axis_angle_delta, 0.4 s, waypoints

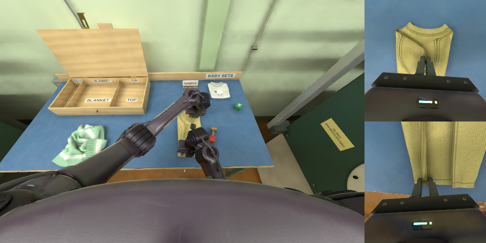R 332 -12 22, 0 24 -97, 1 -97 -24, 16. L 577 -59 26, 25 20 -95, 1 -98 -21, 4. Base. Head 0 57. Camera 124 -1 665, 54 0 -84, 0 -100 0

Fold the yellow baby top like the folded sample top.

right position: 0.1 -0.5 0.2; gripper: 2.4
left position: 0.0 -0.6 0.1; rotation: 0.57 0.82 0.02 0.1; gripper: 2.5
base: 0.0 0.0 0.0
